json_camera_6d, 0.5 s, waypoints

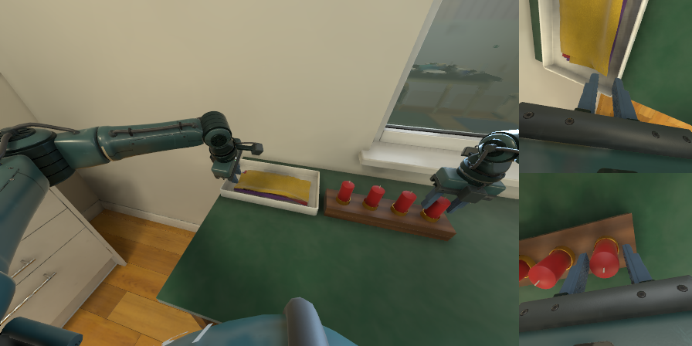R 498 92 518, 3 69 72, 96 18 -21, 49. L -74 8 587, 11 50 86, -25 85 -46, 21. Base. Camera 482, 0 -78 -62
{"right": {"position": [0.498, 0.092, 0.518], "rotation": [0.272, -0.697, 0.663, 0.962, 0.178, -0.207], "gripper": 0.049}, "left": {"position": [-0.074, 0.008, 0.587], "rotation": [0.963, 0.162, -0.213, -0.246, 0.853, -0.461], "gripper": 0.021}, "base": [0.000, 0.000, 0.000]}

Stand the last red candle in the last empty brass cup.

{"right": {"position": [0.499, 0.058, 0.487], "rotation": [0.272, -0.697, 0.663, 0.962, 0.178, -0.208], "gripper": 0.049}, "left": {"position": [-0.079, -0.003, 0.551], "rotation": [0.963, 0.162, -0.213, -0.246, 0.853, -0.461], "gripper": 0.042}, "base": [0.000, 0.000, 0.000]}
